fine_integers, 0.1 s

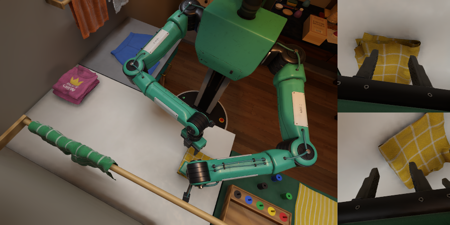R 551 106 864, 9 15 -99, 25 96 16, 55. L 655 167 849, -15 -1 -99, 0 -100 1, 55. Base. Camera 866 102 1664, -45 -21 -87, -56 83 9
55098,10576,86379,3920,30387,2428,5472,65486,16729,84868,31236,-51,-2371,5503,0,0,0

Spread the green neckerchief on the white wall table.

55388,8124,87005,5364,30687,3294,5472,65630,16772,85311,31252,-56,-2362,5503,-3,-2,-7
